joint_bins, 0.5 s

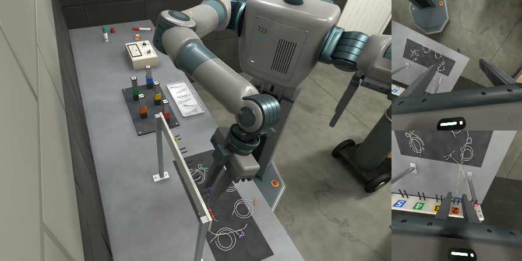R joints 104 -4 -99 69 -91 91 -74, 694 85 312, 24 -17 -95, 57 82 0, 29. L joints 133 58 -101 111 121 -106 55, 472 340 494, 0 0 -100, 0 100 0, 128. Torso joints 784. Camera 1043 224 921, -60 -34 -72, -54 84 5

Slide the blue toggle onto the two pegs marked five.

128 127 128 130 128 128 131 48 128 128 128 128 128 128 128 255 128
